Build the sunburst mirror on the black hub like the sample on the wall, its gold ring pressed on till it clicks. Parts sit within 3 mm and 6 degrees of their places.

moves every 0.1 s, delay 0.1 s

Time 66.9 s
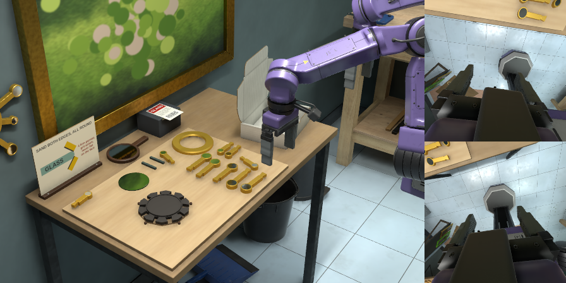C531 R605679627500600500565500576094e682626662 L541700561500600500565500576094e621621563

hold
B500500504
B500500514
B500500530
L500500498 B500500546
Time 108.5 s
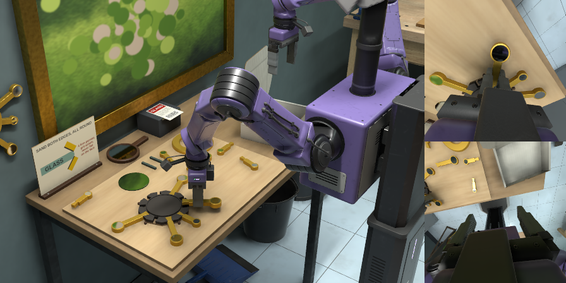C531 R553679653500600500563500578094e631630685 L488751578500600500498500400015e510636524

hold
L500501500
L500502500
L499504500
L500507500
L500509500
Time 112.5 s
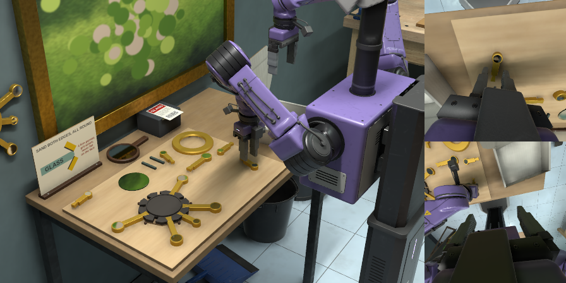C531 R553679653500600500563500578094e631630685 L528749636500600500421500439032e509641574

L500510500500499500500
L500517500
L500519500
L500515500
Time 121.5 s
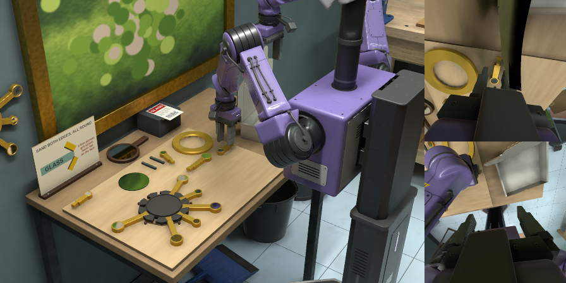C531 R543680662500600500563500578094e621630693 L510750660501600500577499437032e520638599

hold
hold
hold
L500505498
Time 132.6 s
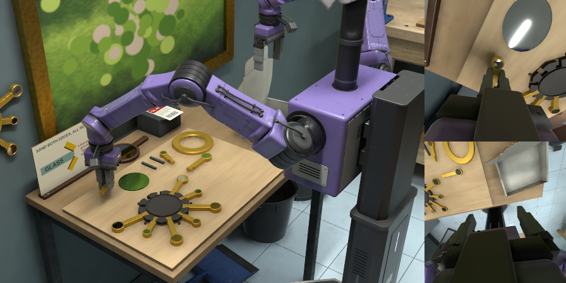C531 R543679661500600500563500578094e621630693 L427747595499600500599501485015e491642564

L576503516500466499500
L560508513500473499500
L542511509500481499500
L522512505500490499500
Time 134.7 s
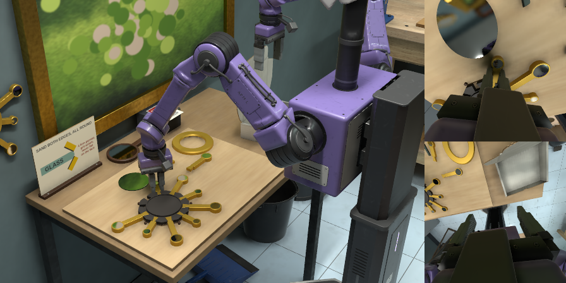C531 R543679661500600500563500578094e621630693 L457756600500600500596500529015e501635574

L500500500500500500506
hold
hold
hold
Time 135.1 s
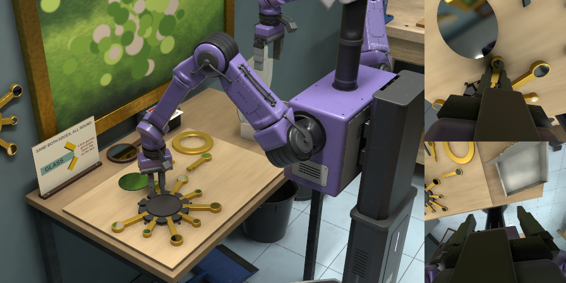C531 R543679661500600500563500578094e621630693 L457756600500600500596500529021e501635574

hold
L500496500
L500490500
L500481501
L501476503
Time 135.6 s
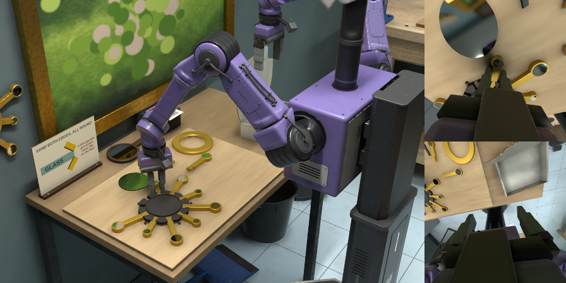C531 R543679661500600500563500578094e621630693 L457753600500600500596500529021e503633573

L502479516500497500500
L504488531500495500511
L505496553500490500500e509508535
L506499569500488500500e510515545
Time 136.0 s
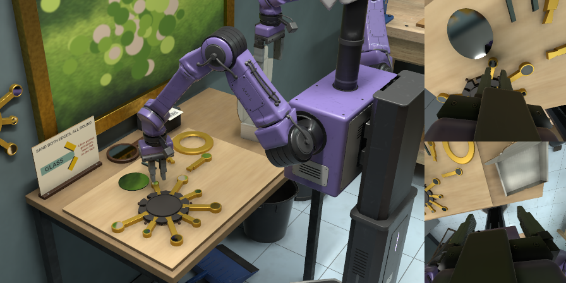C531 R543679661500600500563500578094e621630693 L458748609500600500594500534032e507632578

L508500580500486500500e511520550
L509500580500486500500e510523547
L508500569501487500500e508523538
L506501553501490500500e506520528
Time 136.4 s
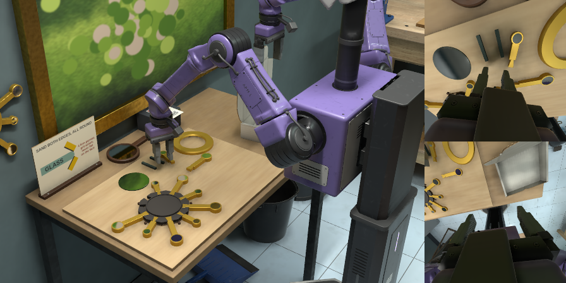C531 R543679661500600500563500578094e621630693 L461748637500600500587500549032e511640595

L503501532501494500500e503513516
L501500515
hold
hold
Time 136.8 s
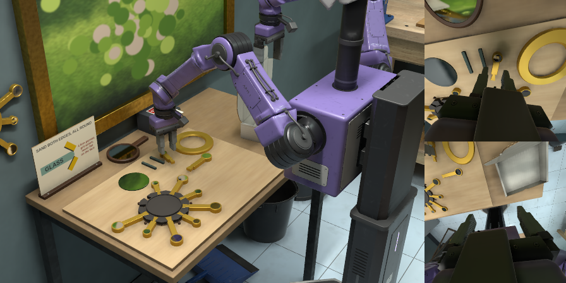C531 R543679661500600500563500578094e621630693 L462748645500600500584500554032e512643599

hold
hold
L500505500
L500511499500499500500
L500517499
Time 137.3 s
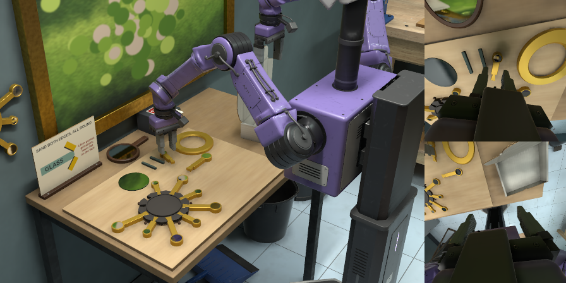C531 R543679661500600500563500578094e621630693 L462749645500600500584500554032e511644599

L500519500
L500514500
L500507500
hold
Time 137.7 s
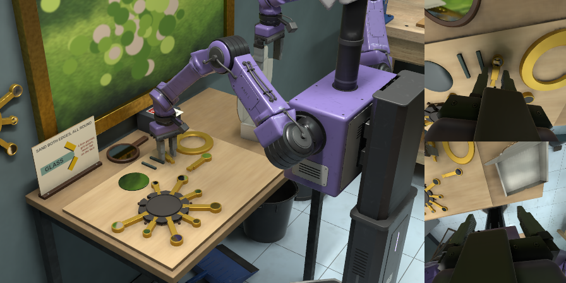C531 R543679661500600500563500578094e621630693 L462754645500600500584500555032e510646601

hold
L500500500500500500468
hold
hold
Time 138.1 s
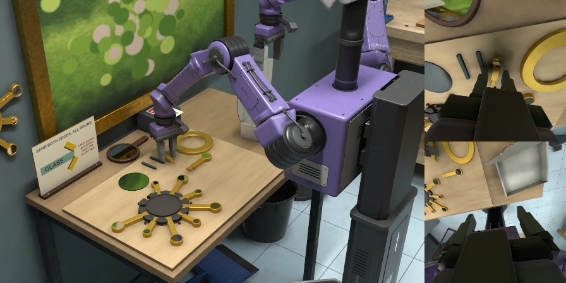C531 R543679661500600500563500578094e621630693 L462755645500600500584500555015e510646601

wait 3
L501496500
L501490500
L500482499
L499477496500499500500
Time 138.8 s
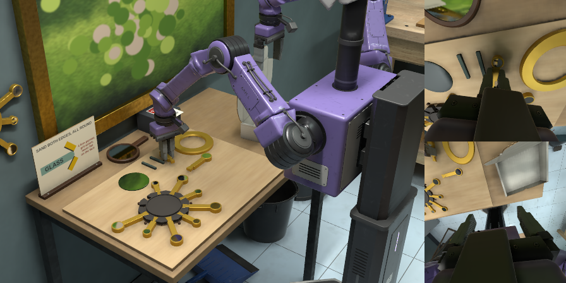C531 R543679661500600500563500578094e621630693 L462753645500600500584500555015e511645600

L495481485500494500500
L491489470500487500500
L484496449500479499500
L479499433500472499500
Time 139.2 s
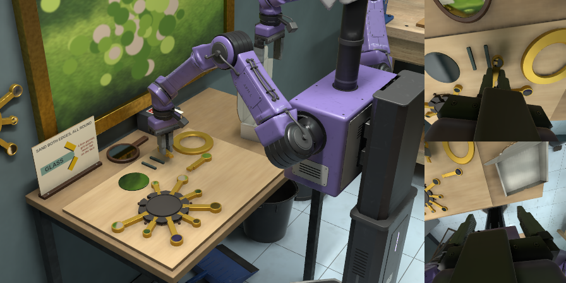C531 R543679661500600500563500578094e621630693 L460747639500600501578500562015e511640595

L475500423500468500500
L475500420499466500500e493489476
L475500419499466500500e491492476
L475500420499466500500e489494476
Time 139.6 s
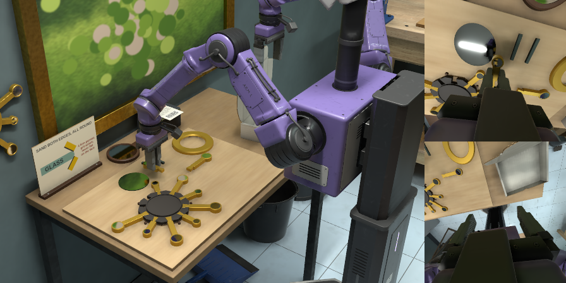C531 R543679661500600500563500578094e621630693 L451747612500600501549499587015e508635585

L476501423499468500500e486497475
L478503429499470500500e486500478
L483506446499477500500e487504484
L489509465499485501500e489505491
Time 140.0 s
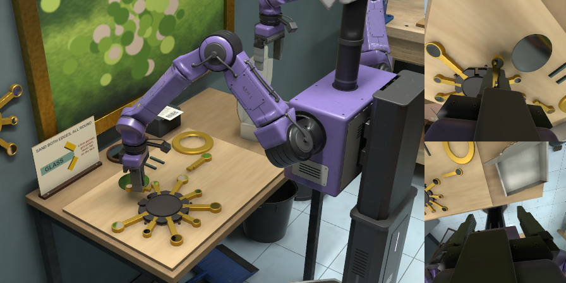C531 R543679661500600500563500578094e621630693 L442747585500600501512499599015e502635577

L494508484e493505497
L498506494e496503500
L500503499500500500500e498502500
Le499501500
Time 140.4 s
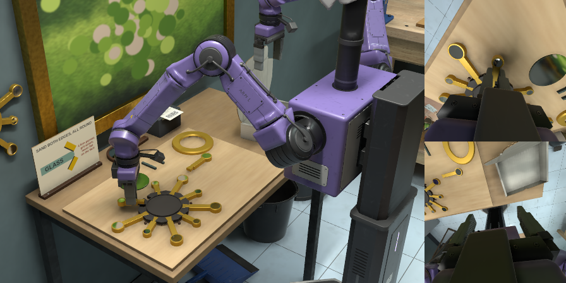C531 R543679661500600500563500578094e621630693 L440750579500600500503500600015e500636576

hold
hold
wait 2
L501501501
L501504500
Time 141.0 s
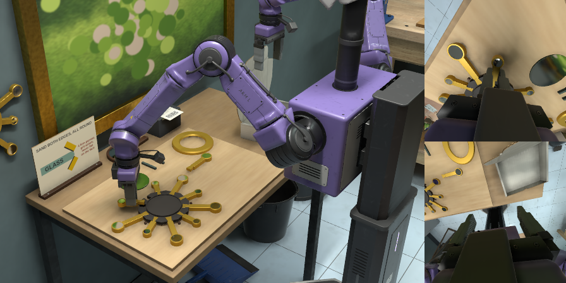C531 R543679661500600500563500578094e621630693 L440750579500600500503500600015e500637576

L501507500
L501509500
L500509500
L500508500
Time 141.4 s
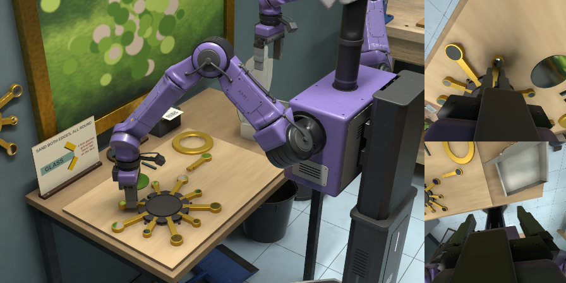C531 R543679661500600500563500578094e621630693 L440753579500600500503500600015e499638576

L500505500
hold
hold
L500500500
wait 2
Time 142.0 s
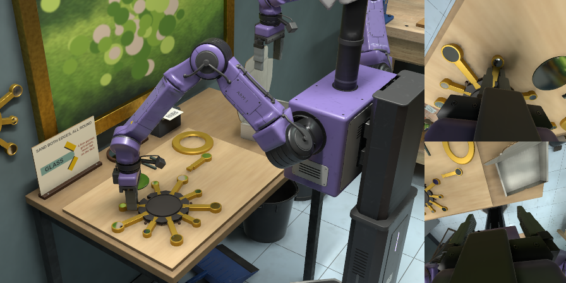C531 R543679661500600500563500578094e621630693 L440754579500600500503500600015e498639576

L500500500500500500510
L500500500500500500506
hold
hold
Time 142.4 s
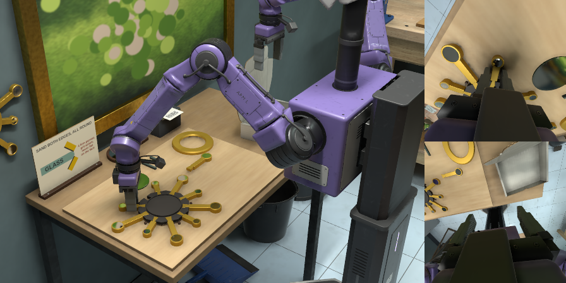C531 R543679661500600500563500578094e621630693 L440755579500600500503500600021e498639576

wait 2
L500495500
L500490500
L500484501
L500481504
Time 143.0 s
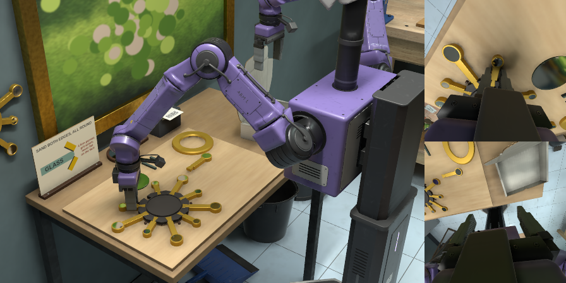C531 R543679661500600500563500578094e621630693 L440753579500600500503500600021e500637576

L496485515500501500500
L490492530500503500540
L483498550500505500540
L478500565500507500540
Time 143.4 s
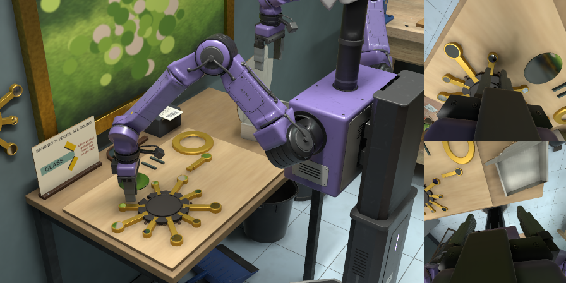C531 R543679661500600500563500578094e621630693 L438748586500600500505500600050e501638580

L477502572500508500533
L479503568501508500500
L485505549
L491505530501503500500
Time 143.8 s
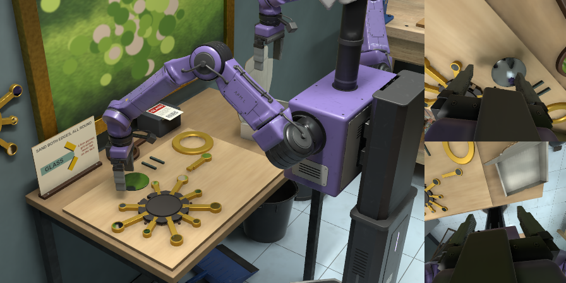C531 R543680661500600500563500578094e621630693 L431749610500600500514500599094e497648589

L496505513
hold
hold
hold
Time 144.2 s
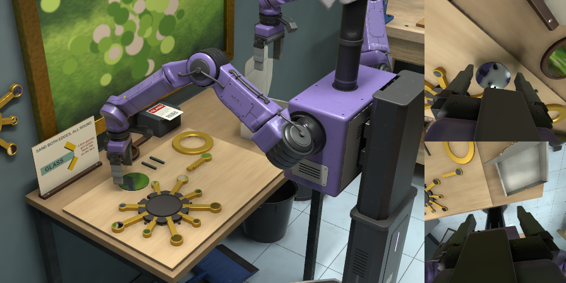C531 R543679661500600500563500578094e621630693 L430750615500600500516500599094e496650590

L500505499
L500511499
L501517499
L501519500
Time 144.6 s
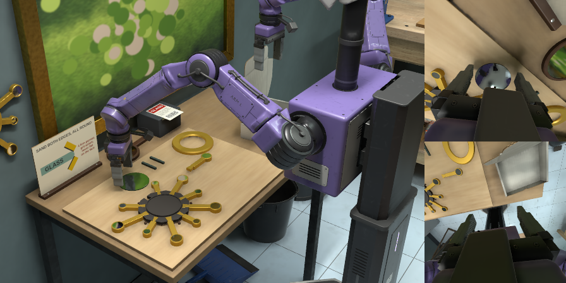C531 R543679661500600500563500578094e621630693 L430753615500600501516499599094e495652591

L503514500
L504507500
L507501499
L509500498
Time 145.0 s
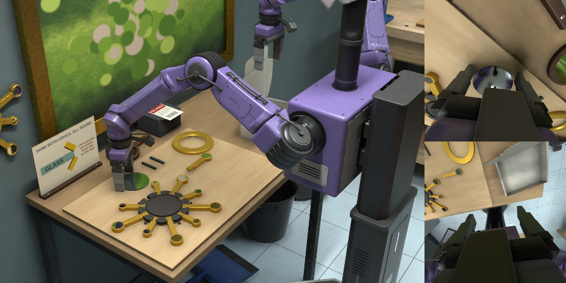C531 R543679661500600500563500578094e621630693 L431757615500600500516500599094e495653591

L507500499
hold
hold
hold
L500500500500500500494
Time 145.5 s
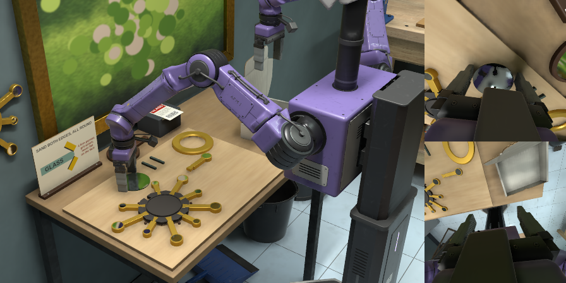C531 R543679661500600500563500578094e621630693 L432757615500600500516500599094e496652591

hold
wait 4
L500496500
L501490500
L501480500e508489500
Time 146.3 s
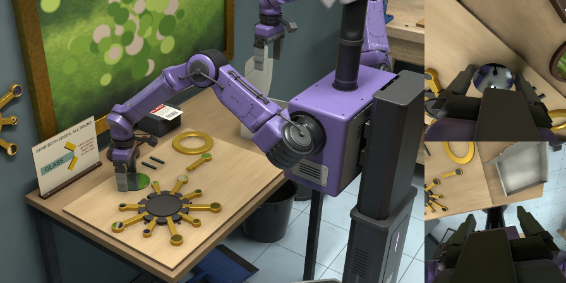C531 R543679661500600500563500578094e621630693 L432756615500600500516500599093e496651591

L503474497500503500500e511485498
L511477489500512500500
L522486477500523500500
L537495461500537500500
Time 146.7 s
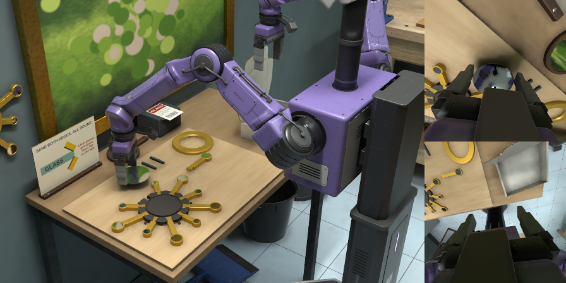C531 R543680661500600500563500578094e621630693 L435749612500600500524500597093e500644589

L547498449500549500500
L554500443499556499500
L554501445499556499500
L545504456499545499500
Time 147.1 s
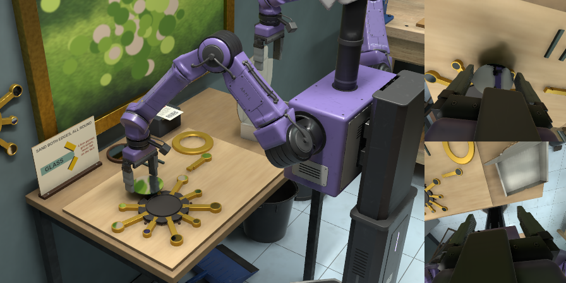C531 R543679661500600500563500578094e621630693 L450748595499600501573500568093e506631573

L532506469500532499500
L517507483500517499500
L507505492
L501503498499502500500
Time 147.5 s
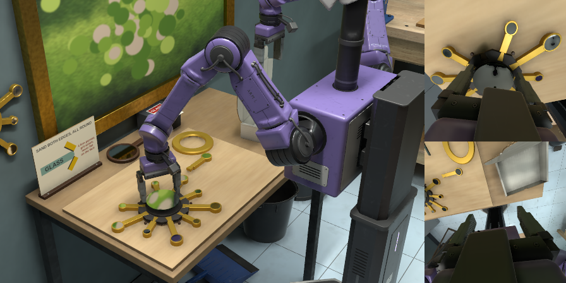C531 R543679661500600500563500578094e621630693 L461750584501600501593499536093e507628564

hold
hold
hold
hold
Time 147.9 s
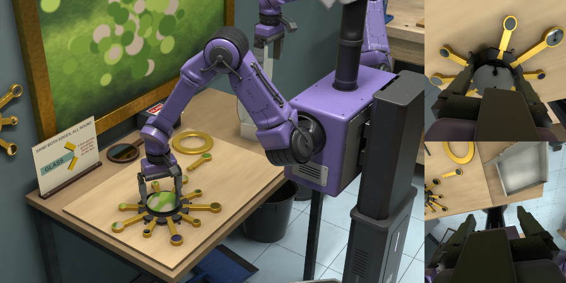C531 R543679661500600500563500578094e621630693 L461750584500600500594500535093e507628565

L500501499
hold
L500503499
L500504500
hold
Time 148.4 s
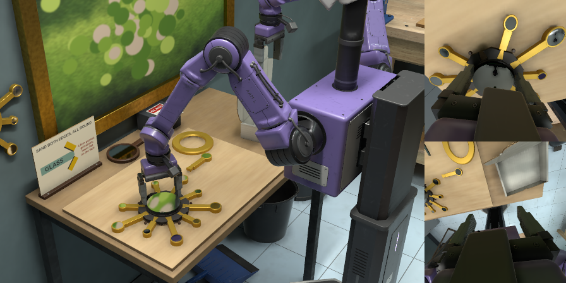C531 R543679661500600500563500578094e621630693 L461751584500600500593499536093e507628565

hold
hold
L500500500
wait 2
L500500500500500500510
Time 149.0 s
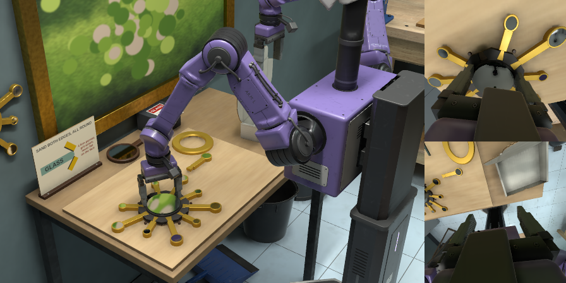C531 R543679661500600500563500578094e621630693 L461752584500600500593500536093e506629565

hold
hold
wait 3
L500496500
L500492500
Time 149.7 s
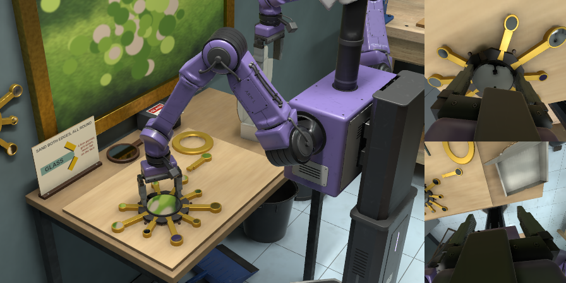C531 R543679661500600500563500578094e621630693 L461752584501600500593499536094e506629565

L500488501
L502487503500501500500
L507490514500507500500
L514495528500515500460
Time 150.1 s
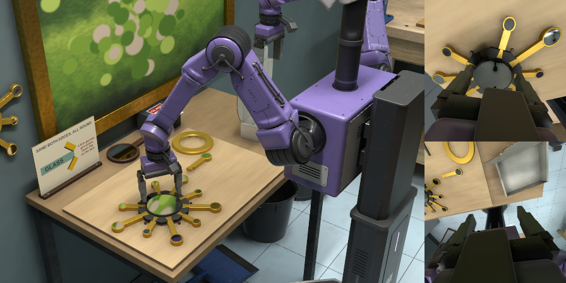C531 R543679661500600500563500578094e621630693 L462747585500600500594500534094e509627564

L523499548500526500460
L530500563500535500460
L535500573500540500478
L537500575500542500500
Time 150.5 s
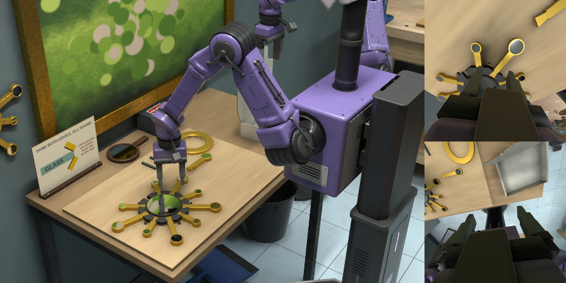C531 R543679661500600500563500578094e621630693 L471747605500600500600500497032e512627571

L537500575501541500500
L535501572501539499500
L528503559501532499500
L521505543501524499500
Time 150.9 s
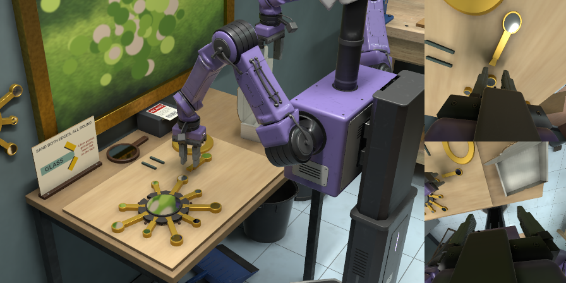C531 R543679661500600500563500578094e621630693 L484748629500600499587499451032e512630581

L511506524501514500500
L505505511
L501503503
hold
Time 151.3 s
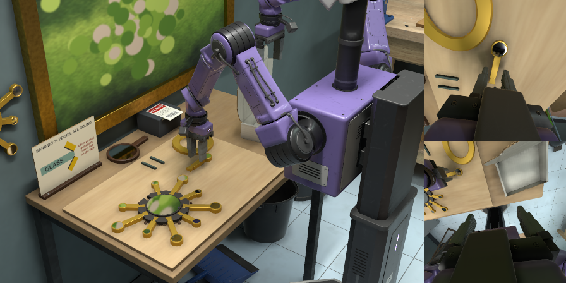C531 R543679661500600500563500578094e621630693 L487749636500600500581500441032e512632585

hold
hold
L499505500500501500500
L499510500
L499517501
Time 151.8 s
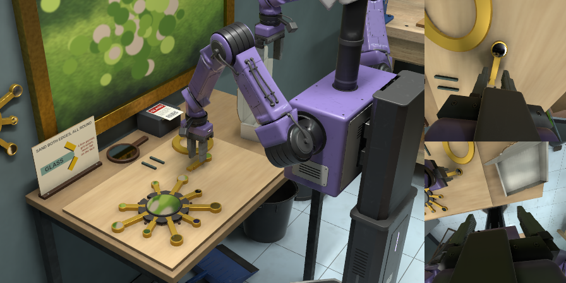C531 R543679661500600500563500578094e621630693 L487751636500600500580500440032e511633586

L499519501
L500514500
L500507500
hold
